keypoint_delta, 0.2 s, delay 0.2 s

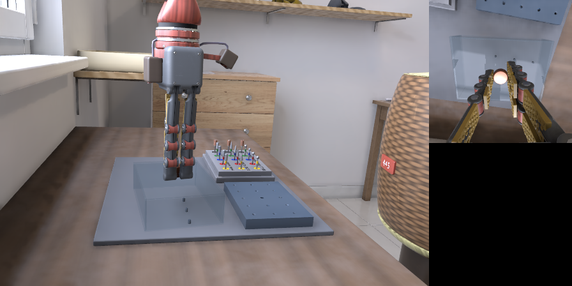R -53 173 544, 1 100 0, 39 0 -92, 23. Camera 251, 1 24 97, 100 -6 0

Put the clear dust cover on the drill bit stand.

R499493500509500480492500520
